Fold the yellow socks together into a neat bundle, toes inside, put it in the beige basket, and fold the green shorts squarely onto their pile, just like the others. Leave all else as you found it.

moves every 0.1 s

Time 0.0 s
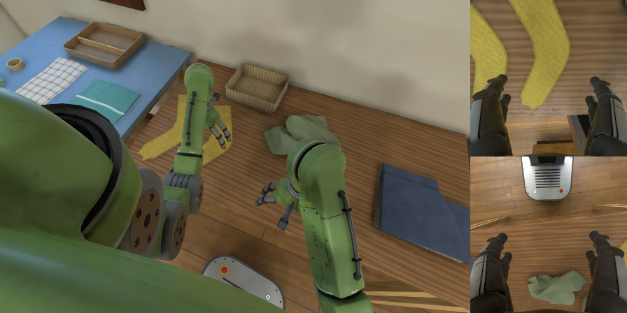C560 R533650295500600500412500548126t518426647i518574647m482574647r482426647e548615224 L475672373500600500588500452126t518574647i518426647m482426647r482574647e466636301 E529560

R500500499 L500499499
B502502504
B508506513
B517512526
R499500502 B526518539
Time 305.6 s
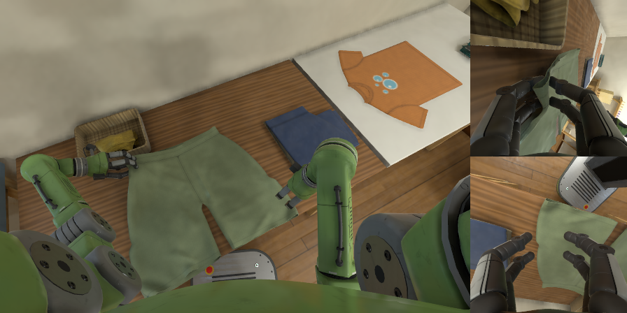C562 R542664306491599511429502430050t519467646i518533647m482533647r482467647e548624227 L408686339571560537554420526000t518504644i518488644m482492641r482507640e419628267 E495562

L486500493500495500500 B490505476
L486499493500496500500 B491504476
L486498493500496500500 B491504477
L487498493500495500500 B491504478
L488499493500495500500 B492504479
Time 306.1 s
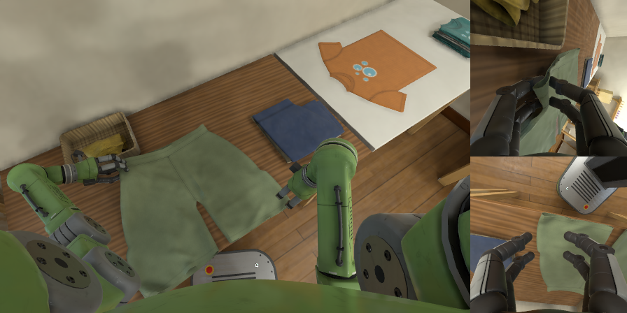C562 R542664306491599511429502430050t519467646i518533647m482533647r482467647e548624227 L400686336568560543551420530000t518504644i518488644m482492641r482507640e417628265 E495562

L489500492500496501500 B492504479
L489499493500496501500 B492504480
L490499493500496500500 B493504482
L490499493500497500500 B494504483
L491500494500497500500 B494503483
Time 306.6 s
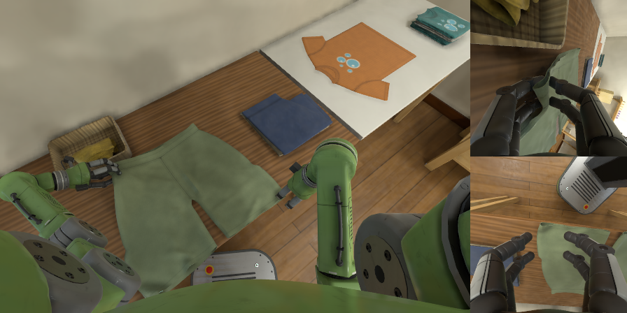C562 R542664306491599511429502430050t519467646i518533647m482533647r482467647e548624227 L394686333565560547550420534000t518504644i518488644m482492641r482507640e416628263 E495562

L492499495500497500500 B494503484
L493499495500497500500 B494503486
L494499494500498500500 B495502488
L495499494500498500500 B496502489
L496499496500498500500 B496502490
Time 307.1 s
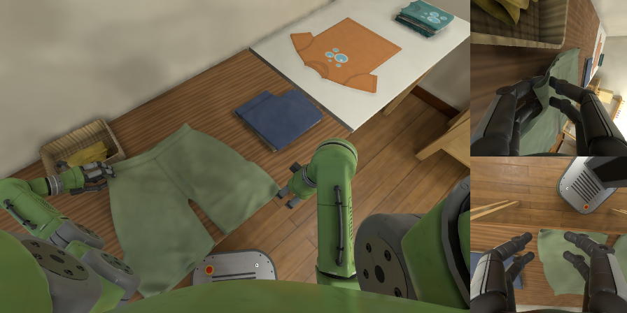C562 R542664307491599511428502430050t519467646i518533647m482533647r482467647e548624226 L390686331562560550548420536000t518504644i518488644m482492641r482507640e415628261 E495562

L496499497500498500500 B496502491
L496499497 B497501493
L498499497500499500500 B498501495
L499499498 B499501496
hold
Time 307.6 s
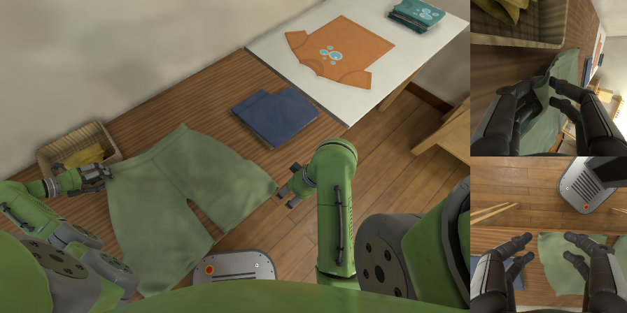C562 R542664307491599511428502430050t519467646i518533647m482533647r482467647e548624226 L388686330562560552547420537000t518504644i518488644m482492641r482507640e414628261 E495562

L500499499
hold
hold
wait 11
R501499499
R501497499e500497500 Le499497500
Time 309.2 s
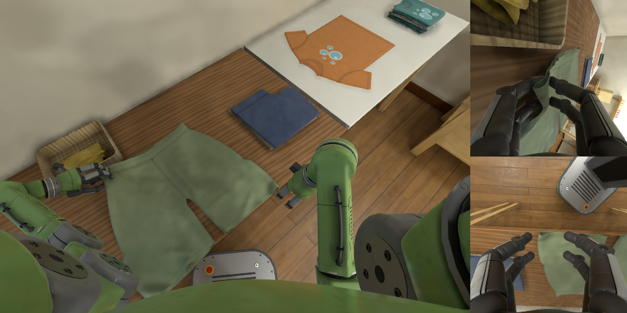C562 R543664306491599511428502430050t519467646i518533647m482533647r482467647e548624226 L388686329562560551547420537000t518504644i518488644m482492641r482507640e414628261 E495562

R501492499e500492500 Le498494501
R501488499e500488500 Le497490502
R501485499e500485500 L501500499e496487502
R501482500e500483500 Le496486502
R501481500e500483501 Le496487502
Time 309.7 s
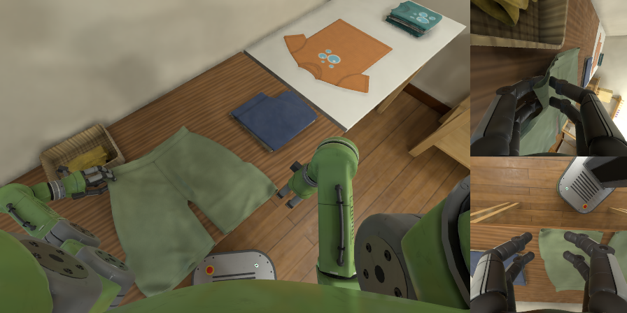C562 R543662306491599511428502430050t519467646i518533647m482533647r482467647e548624226 L389693329562559551547419537000t518504644i518488644m482492641r482507640e413628262 E495562

R501482499e500485500 L500499499e496488502
R501486499e500487500 Le497490502
R501489499e500490500 L501499499e498492501
R501492499e500492500 L501498499e498493501
R501494499e500494500 Le498493501
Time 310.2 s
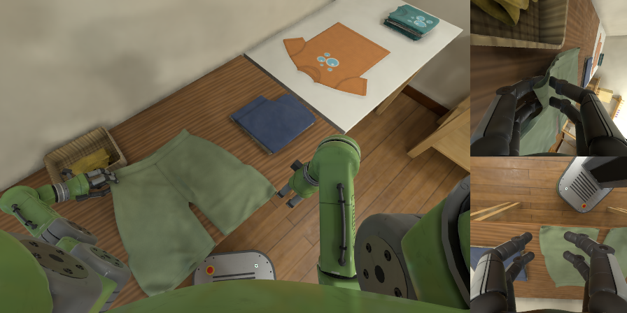C562 R543661306491599511428502430050t519467646i518533647m482533647r482467647e548622226 L388697329562559551547420537000t518504644i518488644m482492641r482507640e411628263 E495562

Re500495499 Le498494501
Re499497499 Le498495501
Re499498499 Le499497501
hold
hold
hold
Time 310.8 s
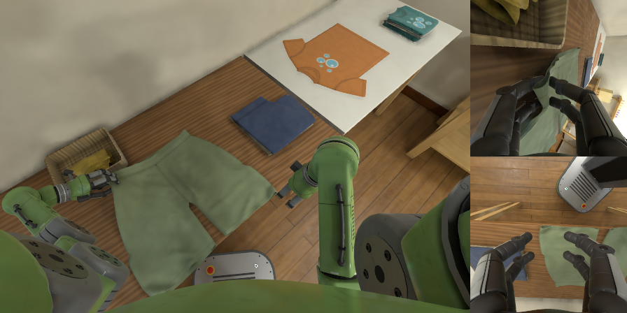C562 R542662306491599511429502430050t519467646i518533647m482533647r482467647e548622226 L388699329562560551547420537000t518504644i518488644m482492641r482507640e410627263 E495562

R496501497499500500500
R491503494498500501500e505501499
R484505491498500502500e507504498
R478506489497500502500e510507498 Le501501499
R472508486496500502500
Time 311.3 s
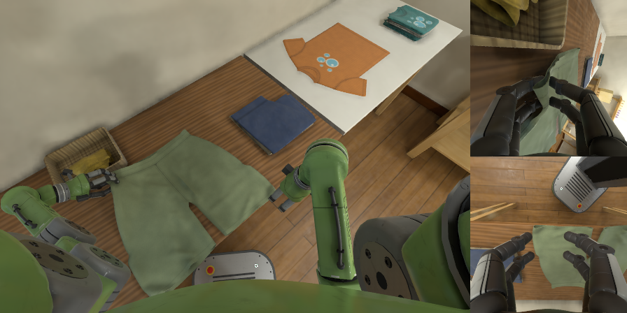C562 R537663304490599508428499430050t519467646i518533647m482533647r482467647e551623225 L388698329562560552547420537000t518504644i518488644m482492641r482507640e410627263 E495562

R468510484495500503500
R464512481494500503500
R462512481494500504500
R462512480494500504500
R463512480493500504500
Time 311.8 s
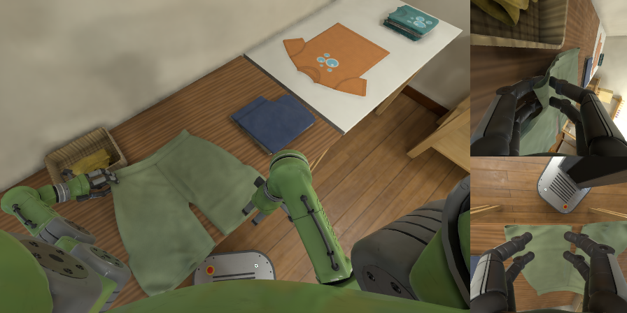C562 R518669295486599499428489431050t519467646i518533647m482533647r482467647e559622227 L388698329562560551547420537000t518504644i518488644m482492641r482507640e410627263 E495562

R463512480493500504500
R462512480494500504500
R462512480494500504500
R463512479494500504500
R463512479494500504500
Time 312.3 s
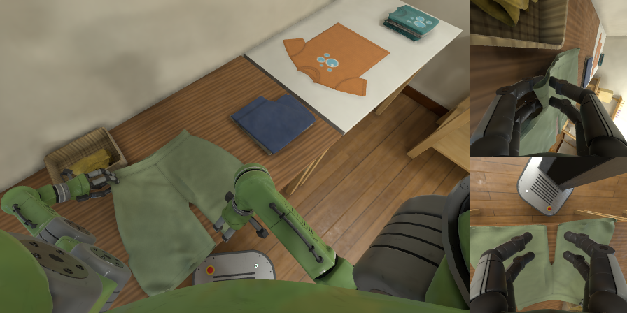C562 R498675284482598488429478433050t519467646i518533647m482533647r482467647e561624236 L388698329562560551547420537000t518504644i518488644m482492641r482507640e410627263 E495562

R463513479494500504500
R463513478495500503500
R463512477
R463512477
R463512478501499500500
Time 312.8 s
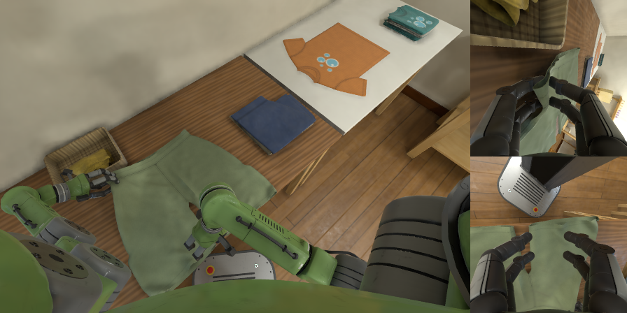C562 R475683271479596481430471435050t519467646i518533647m482533647r482467647e556627245 L388698329562560551547420537000t518504644i518488644m482492641r482507640e410627263 E495562

R464513478
R463512477501499500500
R463513477502499500500
R463512477502500500500
R464512476501500499500
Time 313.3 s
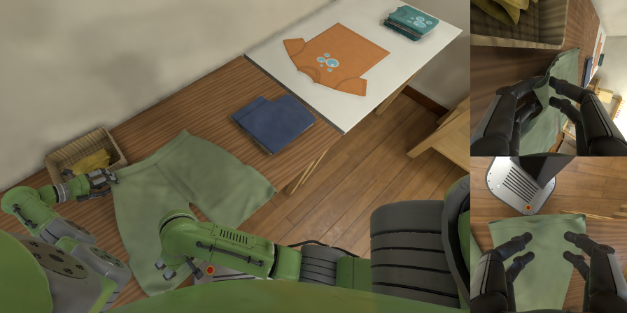C562 R456690259482597483430475433050t519467646i518533647m482533647r482467647e542630251 L389698329562560551547420537000t518504644i518488644m482492641r482507640e411627263 E495562

R464512476501499499500
R465513477502499500500
R467512479
R472510481501500500500
R477507484501499500500
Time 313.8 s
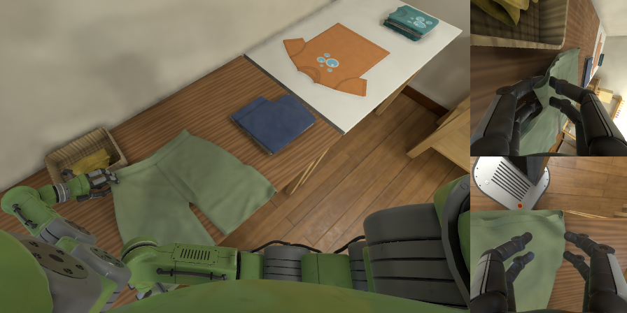C562 R438697247484598485430479431050t519467646i518533647m482533647r482467647e525629251 L389698329562560551547420537000t518504644i518488644m482492641r482507640e411627263 E495562

R483505488501499500500
R488504492
R494502496
R499500498
hold
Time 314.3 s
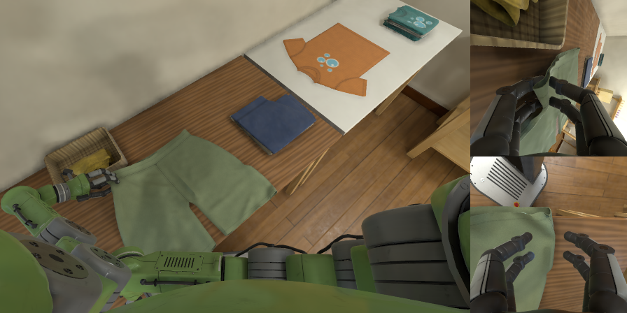C562 R432699244485598486431479431050t519467646i518533647m482533647r482467647e519629250 L389698329562560551547420537000t518504644i518488644m482492641r482507640e411627263 E495562

hold
hold
hold
R501499500
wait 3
R499501499501500499500t500505500i500495500m500495500r500505500
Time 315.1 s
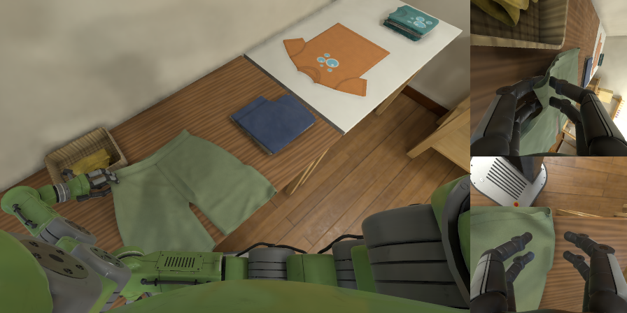C562 R432699244485598486431479431049t519467646i518533647m482533647r482467647e519629250 L389698329562560551547420537000t518504644i518488644m482492641r482507640e411627263 E495562

R496503497502500498500
R494505496503499497500i500495500m500495500r500505500
R493506495504499497500t500501500i500498500m500498500r500502500
R493508495504499496500t500507499i500490498m500490498r500510498
R494509496504499496500t500502500i500498500m500498500r500502500
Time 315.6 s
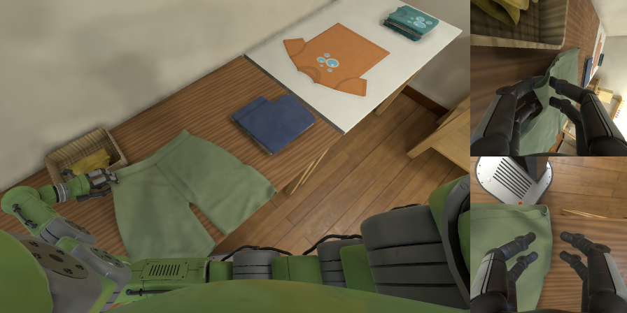C562 R429702242491599491431487429038t519472646i518526647m482526646r482473646e511627249 L389698329562560551547420537000t518504644i518488644m482492641r482507640e411627263 E495562

R495510497504499497500t500505499i500493498m500493498r500507498
R496511496504498497500t500499501i500503501m500503501r500497501
R498512497504499496500
R499512498504500496500
R499511498503500497500
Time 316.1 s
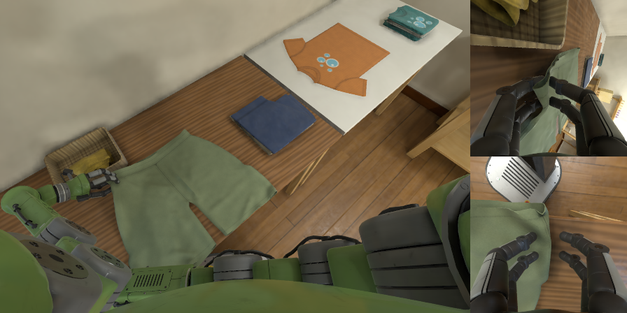C562 R427710242499600499432498427035t519474647i518525647m482525647r482474647e502624247 L389698329562560551547420537000t518504644i518488644m482492641r482507640e411627263 E495562

R500508498502500498500
R501504499
hold
hold
R501500499
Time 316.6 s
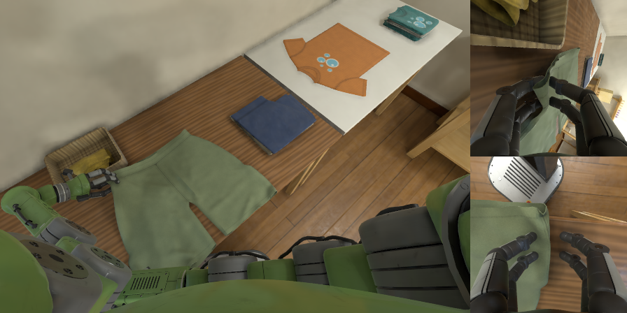C562 R427711241500600500432500427035t519474647i518526647m482526647r482474647e500624246 L389698329562560551547420537000t518504644i518488644m482492641r482507640e411627263 E495562

hold
Rt499504500i500497500m500497500r500503500
Rt500506500i500495500m500495500r500505500
Ri500495500
R502500500t500506500i500495500m500495500r500505500
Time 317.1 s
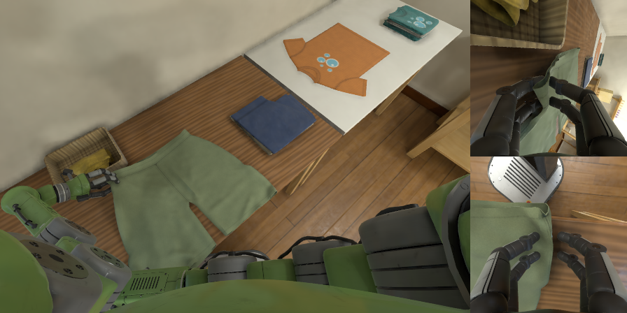C562 R427711241500600500432500427026t519479647i518521647m482521647r482478647e500623246 L389698329562560551547420537000t518504644i518488644m482492641r482507640e411627263 E495562

Rt500506500i500495500m500495500r500505500
R502500500t500506500i500495500m500495500r500505500
R502500500t500506500i500494500m500495500r500505500
Rt500506500i500494500m500495500r500505500
R501500500t500507499i500494500m500495500r500505500
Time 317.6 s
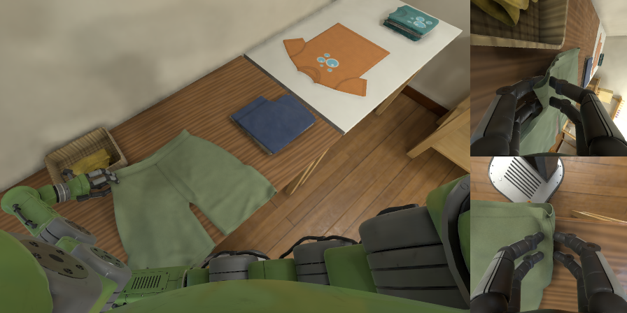C562 R427711242500600500432500427012t519486647i518515647m482515647r482484647e500624246 L389698329562560551547420537000t518504644i518488644m482492641r482507640e411627263 E495562

R502500500t500507499i500494500m500495500r500505500
Rt500507500i500494500m500494500r500506500
R502500500t500506500i500493500m500494500r500505500
Rt500506500i500493499m500494500r500506500
R503501500t500507499i500491499m500494500r500506500
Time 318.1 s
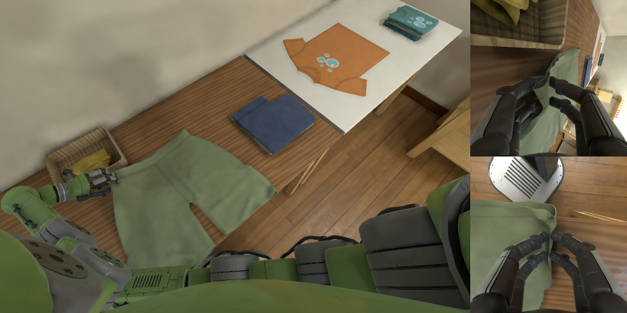C562 R427711242500600500431500427001t519493648i518511649m482508647r482490647e501624247 L389698329562560551547420537000t518504644i518488644m482492641r482507640e411627263 E495562

R503501500t500503499i500496498m500494500r500506500
R503501501m500492499r500507499
Rr500509498
Rt500510496i500485494m500487494r500512495
Rt500520490i500471485m500472484r500526485
R502502500t500529482i500459473m500460471r500538473
Rt500530480i500456470m500458469r500540470
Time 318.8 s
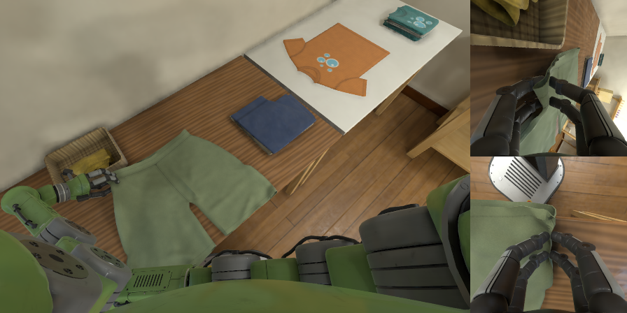C562 R428711243500600500431500427000t519495648i518510648m482507648r482493648e501624247 L389698329562560551547420537000t518504644i518488644m482492641r482507640e411627263 E495562

Rm500459469
hold
Rm500461471
Ri500460472m500462472
Rt501533479i500463474
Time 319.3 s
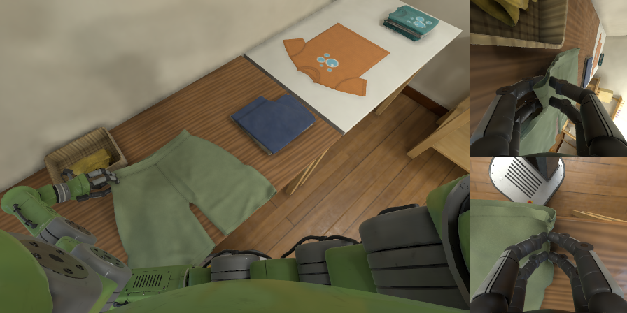C562 R428711243500600500432500427000t518493648i518505646m482504646r482493647e501624247 L389698329562560551547420537000t518504644i518488644m482492641r482507640e411627263 E495562

hold
hold
R502501499i500462473
hold
R503498500500500501500
R504494501499499502500
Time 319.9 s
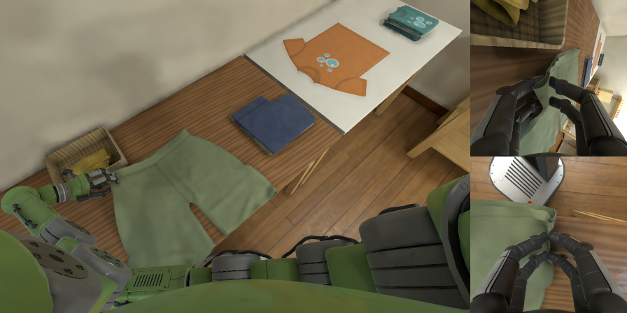C562 R428711243500600500431500427000t518493648i518505646m482504646r482493647e502624247 L389698329562560551547420537000t518504644i518488644m482492641r482507640e411627263 E495562

R504490502498500503500
R504489502497500503500
R504488503497500503500
R504488503497500503500
R503489502498500503500
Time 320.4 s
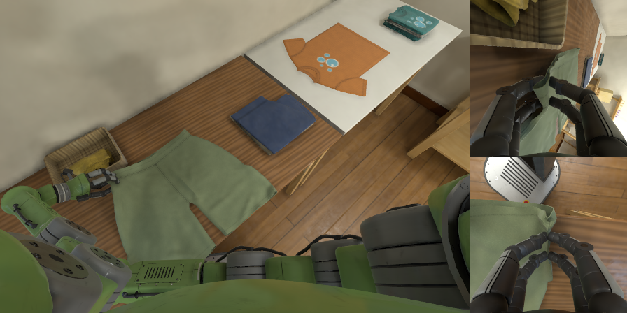C562 R430705244495600495432493427000t518493648i518505646m482504646r482493647e509626249 L389698329562560551547420537000t518504644i518488644m482492641r482507640e411627263 E495562

R503490501498500503500
hold
R502498500
hold
hold
hold
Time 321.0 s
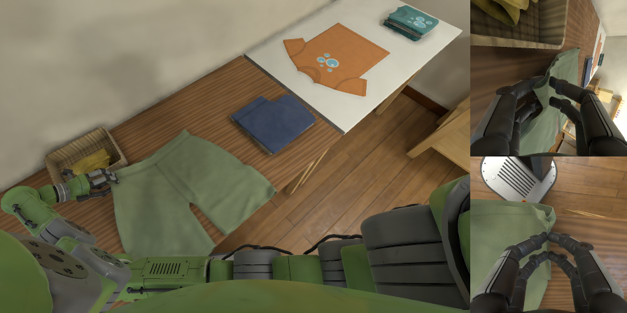C562 R430703245492599493432490427000t518493648i518505646m482504646r482493647e512627249 L389698329562560551547420537000t518504644i518488644m482492641r482507640e411627263 E495562

R501498499499500501500 L502498500
R501497500499500502500 L503496501500500501500
R502496500499500503500 L504495502499500501500
R503495500498500504500 L504494503499499501500
R503493501498500505500 L505494504499499502500
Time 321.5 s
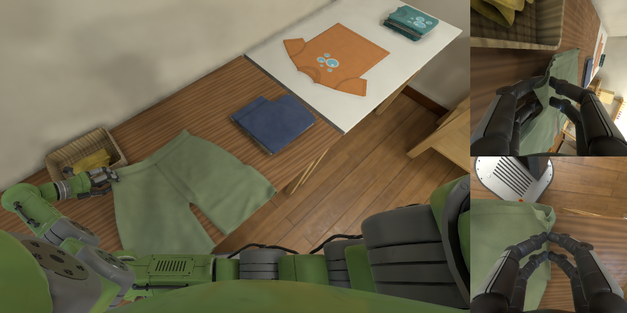C562 R430701245488599491432486428000t518493648i518505646m482504646r482493647e514627250 L390696330561561551548421538000t518504644i518488644m482492641r482507640e413627263 E495562

R503492501498500506500 L506493504499499502500
R504491502497501506500 L507492505498499502500
R505489503497501507500 L507491506498499502500
R506487504497501508500 L507489507498500502500
R507486505497500509500 L508488507498500503500
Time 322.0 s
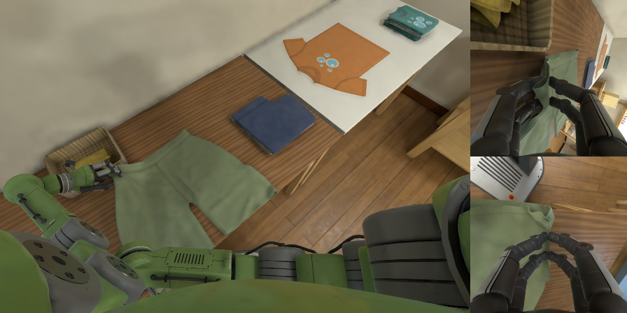C562 R432695247475596486434472430000t518493648i518505646m482504646r482493648e524630251 L393692334557566549551425542000t518504644i518488644m482492641r482507640e418627262 E495562

R508484507496500509500 L509487508497500503500
R509482507496501509500 L510486508497500503500
R510481508497501507500 L509486508497500503500
R510480508498500505500 L510488508497500504500
R512478510498500503500 L510489509497499504500i500514493
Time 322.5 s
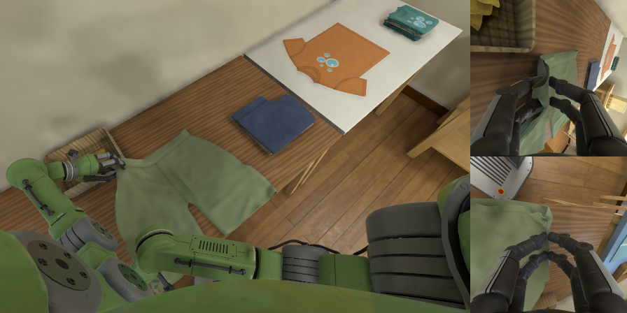C562 R436685252463591481438460432000t518494648i518505646m482504646r482493648e535630251 L397686339552572545556431546000t518504644i518488644m482492641r482507640e423626262 E495562

R515477512498500502500 L510490509497499504500
R517475514499500502500 L510490509497499504500
R518475515499500502500 L511491509497499504500
R518476515499500502500 L511491510496499504500
R519477515499500502500 L511492510496499504500
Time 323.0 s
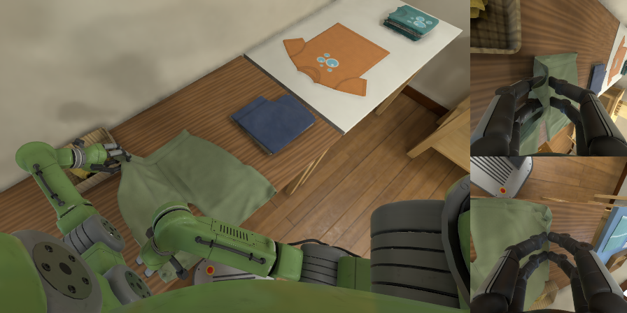C562 R444673259459589479440457433000t518494648i518506646m482504646r482493648e543628251 L402682344547578542559438551000t518504643i518488644m482492641r482507640e427625263 E495562

R519478516 L510493509496499504500
R518479516500500498500 L510493509497499504500
R518479516500500497500 L511494509497499505500
R519479516500500497500 L511495509497499505500
R520481517500500496500 L511496508497499505500
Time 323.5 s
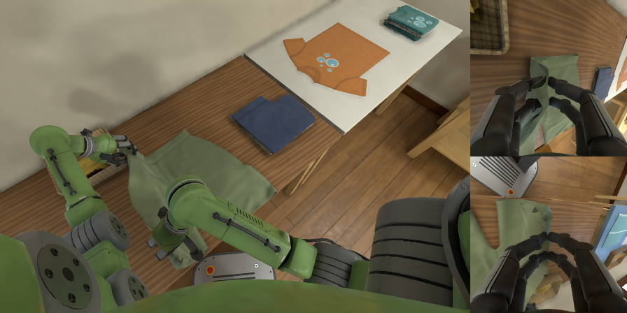C562 R455661269461590479439458433000t518494648i518506646m482504646r482493648e547624250 L407679349538585537563447556000t518503643i518488644m482492641r482507640e430624265 E495562

R521483517499500496500 L511496509497499505500
R521487518499500496500 L511497508497499505500i500514493
R521490519 L510496509497499505500
R522493519499501498500 L510497508497498505500
R523494519499501498500 L510497509497498505500
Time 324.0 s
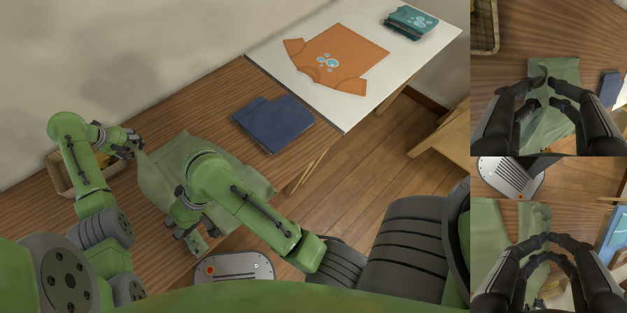C562 R466655279465591478436459435000t518494648i518506646m482504646r482493648e547620250 L412678354530590532566456561000t518503643i518487644m482492641r482507640e433623267 E495562

R524496520499501498500 L511498508497499505500
R524496520 L511498509497499505500
R524497520499501499500e499498501 L511498509497499504500
R523497521499501499500e497501504 L511498509497499504500
R523498521498501498500e496500505 L511499509497499505500
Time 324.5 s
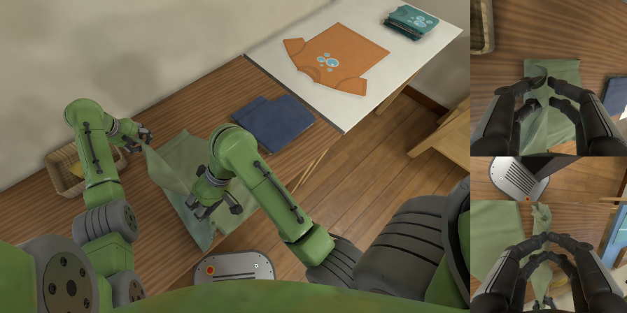C562 R477653289466591476435459436000t518494648i518506646m482504646r482493648e548618249 L417677359522593528568465564000t518503643i518487644m482491641r482507640e435621271 E495562

R523499521 L512500510498499505500
R524501520498500500500 L513501510498499505500
R524503520498500500500 L513501510498498504500
R524505520498501500500 L513502511498498504500
R524507520498501500500 L514503511498499504500
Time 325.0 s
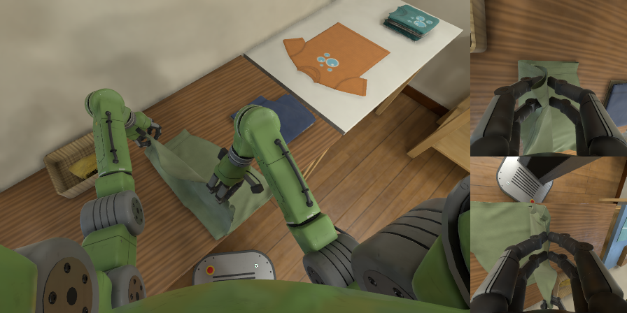C562 R491655302466590473434457439000t518494648i518505646m482504646r482493648e546616252 L423679365513596523569474568000t518503643i518487644m482491641r482507640e438620276 E495562

R523508520498500501500 L514504511498499505500
R522509520498500501500 L513504511498499505500
R522510520498500500500 L512505510498498504500
R522511519498500500500 L512505510498498504500
R522512518498501501500 L512506510499499504500
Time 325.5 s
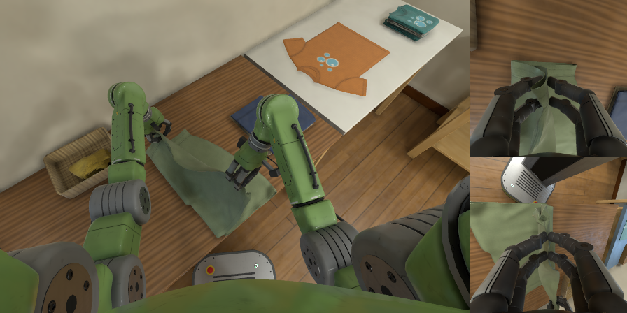C562 R502660313465588468435452441000t518494648i518506646m482504646r482493648e545616258 L430682371505598519569483570000t518503643i518487644m482491641r482507640e441619282 E495562

R521513517497501502500 L512506510500499504500
R521515517497501503500 L512508508500499504500
R521517517497501503500e502501518 L511508509500499504500
R520519517498501502500e502498519 L510509508500499503500
R519520516498501502500e503497520 L510510508500499503500
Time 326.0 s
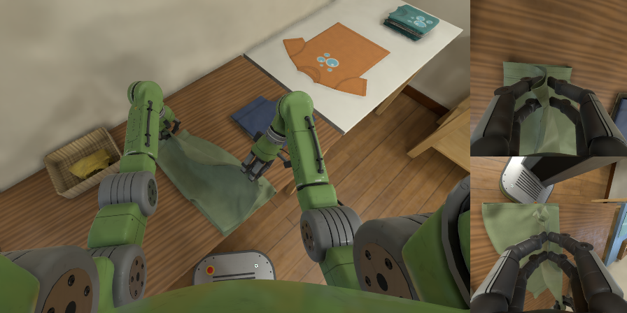C562 R512668322460584464437446445000t518494648i518506646m482504646r482493648e546616267 L435687376498598519569487572000t518503643i518487644m482491641r482507640e444618287 E495562

R517521515497501503500e504503520 L509511507500499503500e503499506
R516521514497501503500 L509510507500499503500
R515521512498501503500 L508510506500499503500
R513520510498501503500 L507510506
R511520509498500502500 L506510504501500501500
